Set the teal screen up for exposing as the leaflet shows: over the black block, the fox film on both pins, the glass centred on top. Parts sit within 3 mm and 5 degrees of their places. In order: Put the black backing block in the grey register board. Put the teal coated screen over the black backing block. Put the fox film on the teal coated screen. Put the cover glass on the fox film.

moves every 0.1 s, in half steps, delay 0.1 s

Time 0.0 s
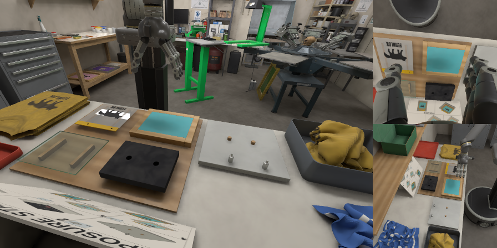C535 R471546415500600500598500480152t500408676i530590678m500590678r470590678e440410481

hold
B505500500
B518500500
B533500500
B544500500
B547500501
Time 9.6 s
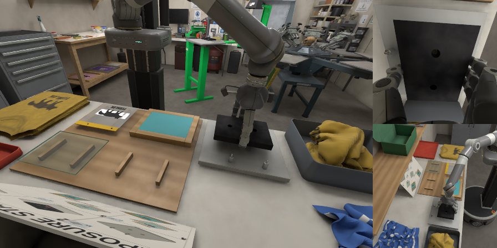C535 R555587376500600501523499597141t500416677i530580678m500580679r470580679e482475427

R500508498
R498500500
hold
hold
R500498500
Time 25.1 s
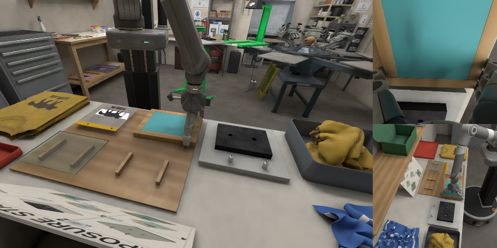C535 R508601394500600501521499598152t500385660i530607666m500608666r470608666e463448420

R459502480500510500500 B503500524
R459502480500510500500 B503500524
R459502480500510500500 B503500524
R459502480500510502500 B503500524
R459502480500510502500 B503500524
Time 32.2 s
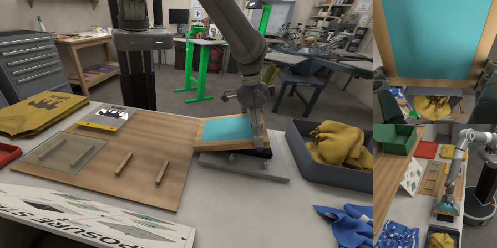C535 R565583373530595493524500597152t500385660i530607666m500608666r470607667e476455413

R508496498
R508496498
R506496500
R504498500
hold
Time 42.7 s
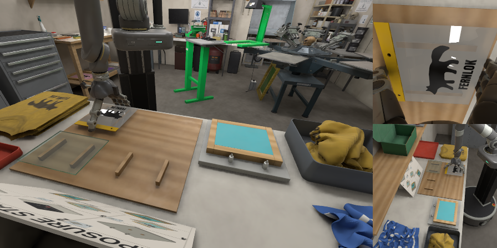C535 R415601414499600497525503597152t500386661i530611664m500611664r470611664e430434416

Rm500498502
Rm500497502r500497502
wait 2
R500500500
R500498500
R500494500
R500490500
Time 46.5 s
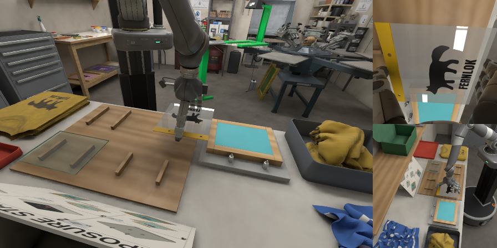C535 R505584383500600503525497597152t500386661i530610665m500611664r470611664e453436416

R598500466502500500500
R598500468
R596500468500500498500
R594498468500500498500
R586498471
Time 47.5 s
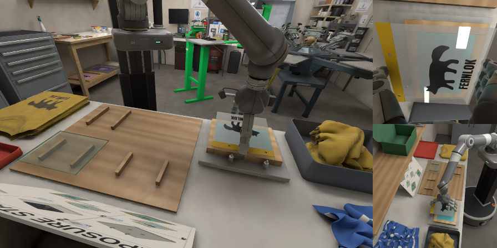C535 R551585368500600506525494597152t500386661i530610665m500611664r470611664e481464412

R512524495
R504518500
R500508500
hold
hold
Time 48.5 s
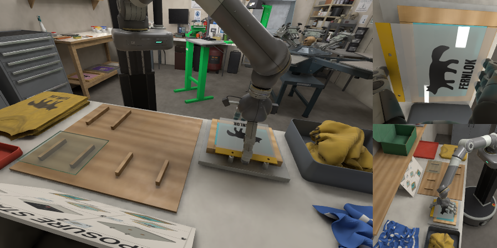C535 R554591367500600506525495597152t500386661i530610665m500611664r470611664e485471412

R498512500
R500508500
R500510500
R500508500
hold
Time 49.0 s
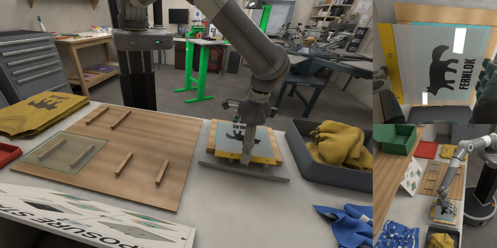C535 R554594367499600506525494597152t500387661i530609666m500611664r470611664e486474412

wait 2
Rt500503502i500497501
Rt500501501i500499501m500499500r500499500
Rt500499499i500501499m500501499r500501499
Rt500498497i500502498m500503498r500503498
Rt500497497i500504497m500505497r500505497
Ri500505497m500506497r500505497
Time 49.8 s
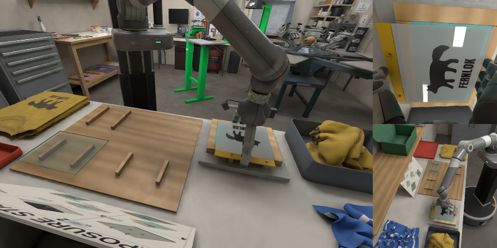C535 R554595367499600506525494597152t500385659i530611664m500612663r470613663e486474412

Rt500497498i500507496m500506497r500506497
Rt500497498
hold
hold
R498480500i500502499
R492460502t500503504i500495503m500495503r500494503
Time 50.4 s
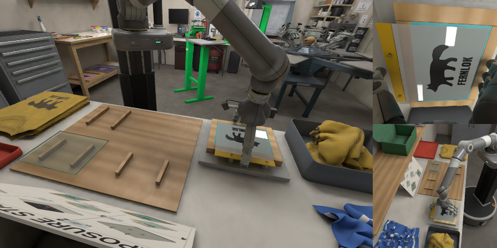C535 R554595367499600506525494597152t500382657i530617661m500619660r470619660e486474412

R469448510498500500500t500511510i500487509m500487509r500486509
R441450518t500513510m500487508
R419466525t500509507i500490507m500490507r500489508
R404488530500500500500t500503502i500498501m500497502r500498501
R398498532t500503502i500498501m500498501r500499500
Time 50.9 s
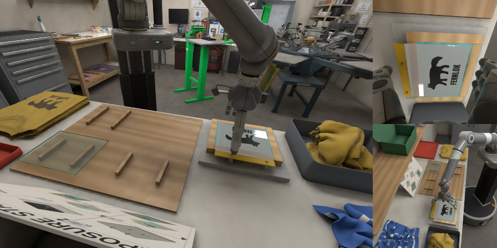C535 R542583371499600505525496597152t500392665i530605669m500606668r470606668e476457413

R396498532t500503502i500498501m500497501r500498501
R396498530500500500500t500502501m500498501
R395498526t500503501i500497501m500498501r500497502
R395498518t500502501i500498501
R392500511500500502500
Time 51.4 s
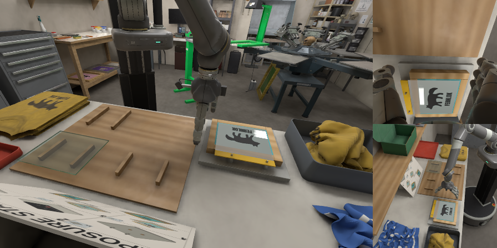C535 R513583380500600503525497597152t500395667i530602670m500603670r470603670e458440415

R392500505
R392500499
R393500488500500500500
R395500480
R396500476
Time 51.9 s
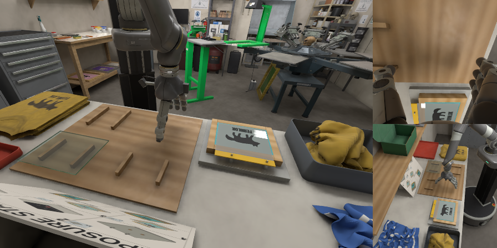C535 R483583380500600502525498597152t500396668i530601671m500602670r470602670e441433417

R398500470
R396502468498500500500
R396502466
R398500466
R398500466
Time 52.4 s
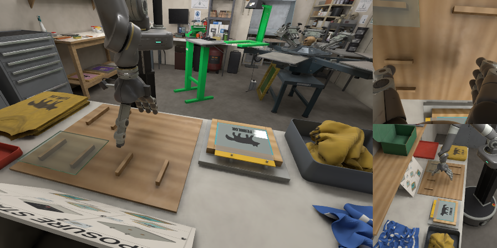C535 R454583372500600502524498597152t500396668i530601671m500602670r470602671e422433418

R398502468498500502500
R398500468
R398500466498500500500
R398500466
R406502470
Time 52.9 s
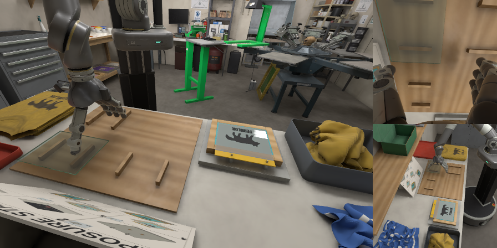C535 R425583363500600501524499597152t500396668i530601671m500602670r470602671e405436420

R416500473
R431500478498500500500
R445500481
R461500488
R476500493
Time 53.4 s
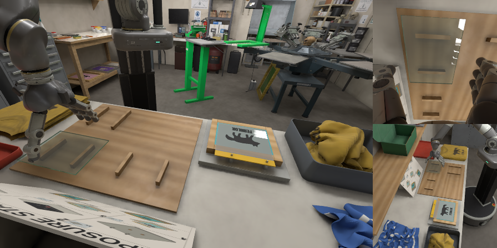C535 R403583356501600500524500597152t500396668i530601671m500602670r470602671e393441422

R490500497
R498500498
hold
hold
hold
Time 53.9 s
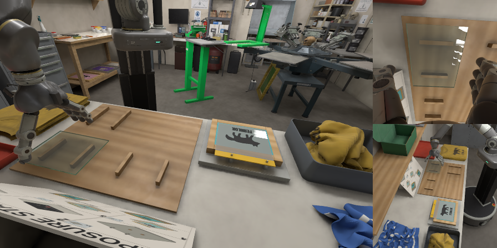C535 R400583355501600500524500597152t500396668i530601671m500602670r470602671e392442422

hold
R502516496t500504502i500498501m500498501r500498501
R502536494t500509505i500495503m500495503r500495503
R502550496500500502500t500510505i500494503m500494503r500494503
R502552498t500508504
R502542500t500493497i500505497m500504498r500504498
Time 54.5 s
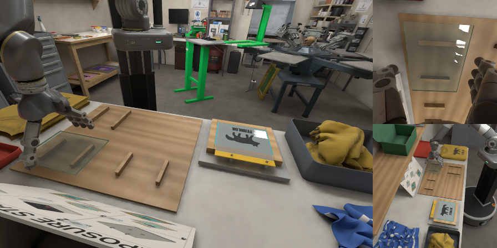C535 R400590354500600500524500597152t500402671i530597673m500598672r470598673e392447419

R500528502
R498512502i500506497
R500504500
Rm500501500
Rt500505503i500497502m500498502r500497502
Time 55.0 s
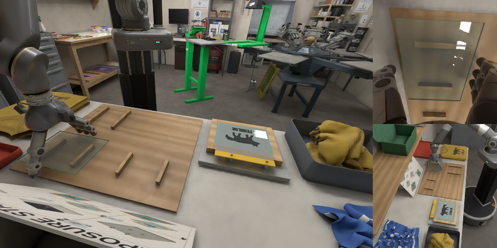C535 R400597354500600500524500597152t500396669i530602671m500602671r470602671e392451416

Rt500506504i500496503m500497503r500496503
Rt500506504m500495503
Rt500505503i500496503m500494504r500496503
Rt500506504i500495503m500494504r500495503
Rt500505503i500495503m500495503r500494503
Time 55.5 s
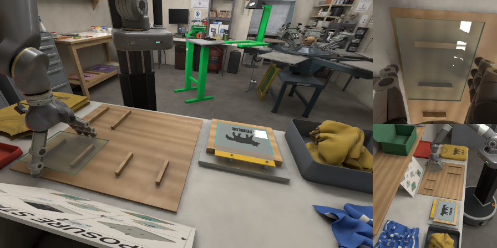C535 R400597354500600500524500597152t500401673i530598673m500598674r470598674e392451416

Rt500506503i500495503m500493503r500494503
Rt500506501i500495502m500497501r500499500
Ri500494502
Rt500501500i500499500
Rt500496499i500502499r500502499
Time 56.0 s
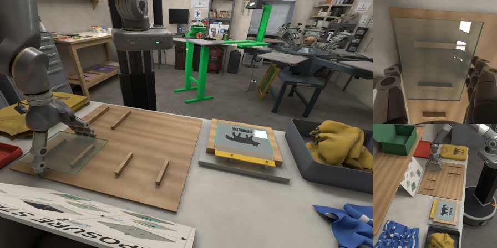C535 R400597355500600500524500597152t500410676i530592677m500593677r470593676e392451416

Rt500500501i500498501m500496502r500498501
Rt500507503i500494503m500493503r500495503
Rt500514505i500492504m500491504r500492504
Ri500493503
Rt500514505i500490504m500489504r500491504
hold
Rm500488503r500491503
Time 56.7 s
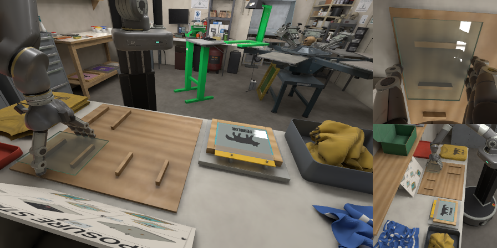C535 R400597355500600500524500597152t500411677i530590678m500591678r470591678e392451416

Rm500489503r500492503
Ri500491503
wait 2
R500500498
R500496498
R500492500
R500488500t500515505r500494502
R500484500
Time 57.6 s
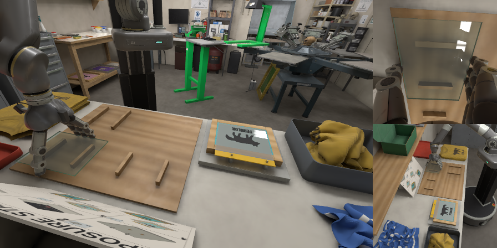C535 R400597354500600500524500597152t500410677i530589678m500589678r470590678e392451417

R500484500
R500488500
hold
R500496502
hold
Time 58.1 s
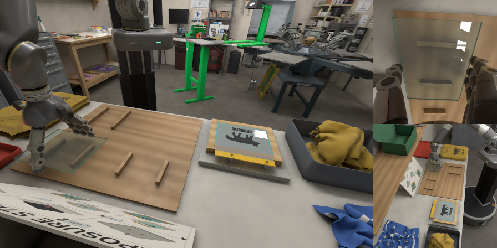C535 R400594354500600500524500597152t500410677i530589678m500589678r470590678e392449418

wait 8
Ri500493502r500495501
hold
hold
hold
R500486500
R502472500
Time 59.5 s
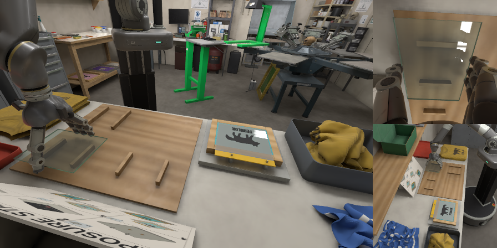C535 R400594354500600500524500597152t500410677i530589678m500589678r470590678e392449418

R506460504
R514454505
R537456512
R561464518
R582480523500500500500
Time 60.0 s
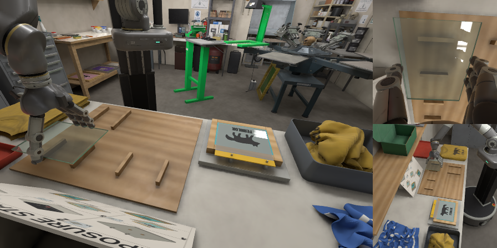C535 R404584356500600500524501597152t500410677i530589678m500589678r470590678e395441421

R590492529
R594498530
R594498528
R594498530
R594496530
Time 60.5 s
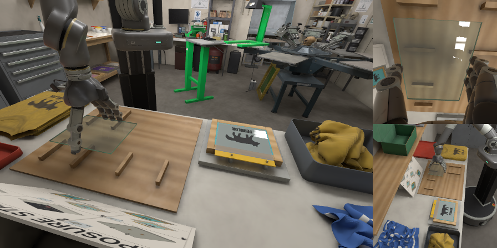C535 R429582363499600499524501597152t500410677i530589678m500589678r470590678e408435420

R596496530
R596498530
R594498530
R594496528
R596496526t500516505m500489503r500496502
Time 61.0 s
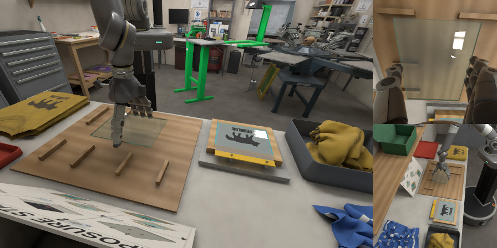C535 R456582371499600499524501597152t500410677i530589678m500589678r470590678e425432419

R596496524
R595496520
R597496518
R599498514
R599498510500500498500
